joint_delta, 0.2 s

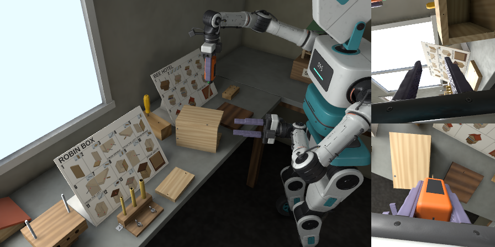R joints 108 16 -92 54 -77 103 61, 576 -138 328, 0 0 -100, -37 -93 0, 42. L joints 56 31 -112 125 134 97 12, 468 65 187, 99 -13 0, 0 0 -100, 50. Torso joints 399. Base. Camera 680 1081 985, 1 -79 -61, -100 0 -1

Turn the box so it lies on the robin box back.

R501498500499500502500490 L500501499501499500500500 B500500445
